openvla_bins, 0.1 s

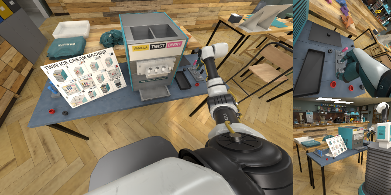R 392 -236 753, -3 55 83, 22 -81 54, 24, tips 15 19 124, 15 74 125, 6 43 74, -10 40 66, -21 39 59. Base. Head -20 52. Camera 1364, 3 -55 -84

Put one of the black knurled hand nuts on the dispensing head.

128 128 128 128 128 128 65 128 128 128 128 128 128 128 128 128 128 128 128 128 128 128 125 111 134 128 128
